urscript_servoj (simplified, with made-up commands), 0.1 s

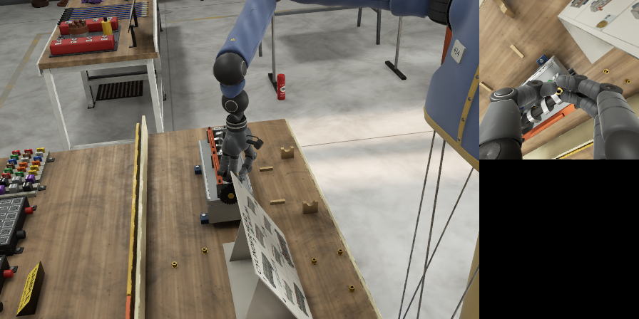R joints 91 45 -109 110 -73 -6 110, 689 -260 173, 0 -1 -100, 72 69 0, 1, tips 0 -14 159, 15 5 157, -15 13 161. Torso joints 886. Base. Camera 873 1090 1081, -12 -84 -52, -98 17 -5
servoj([1.5909, 0.7895, -1.9088, 1.9195, -1.2689, -0.1057, 1.9210])
rq_move(254)
set_thumb([0.000, -0.014, 0.159])
set_index([0.015, 0.005, 0.157])
set_middle([-0.015, 0.013, 0.161])
set_torso([0.886])
set_base([0.000, 0.000, 0.0000])

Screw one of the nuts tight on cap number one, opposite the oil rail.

servoj([1.5793, 0.7899, -1.8808, 1.9135, -1.2869, -0.1041, 2.3256])
rq_move(255)
set_thumb([0.000, -0.007, 0.155])
set_middle([-0.015, 0.005, 0.157])
set_torso([0.882])
set_base([0.000, 0.000, 0.0005])
